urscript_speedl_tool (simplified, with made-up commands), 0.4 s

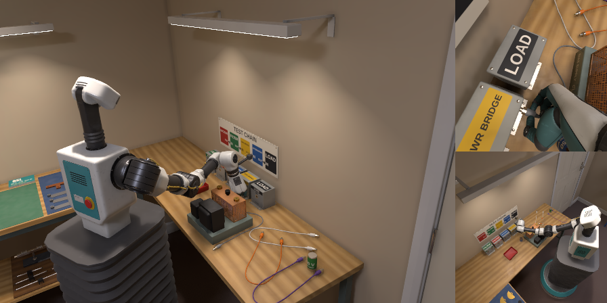R 11 954 1596, -1 79 61, 37 57 -74, 2, tips 17 34 106, 18 57 108, 6 45 62, -10 43 55, -22 42 51. Base. Camera 997, -3 41 91, 100 6 0

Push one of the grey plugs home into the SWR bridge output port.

speedl(in_tool([0.029, -0.008, 0.001, -0.05, 0.01, 0.12]), a=5)
rq_move(255)
set_thumb([0.004, 0.024, -0.019])
set_index([0.005, -0.020, -0.021])
set_middle([0.000, 0.000, 0.000])
set_ring([0.000, 0.000, 0.000])
set_little([0.000, 0.000, 0.000])
set_base([-0.001, 0.000, 0.000])
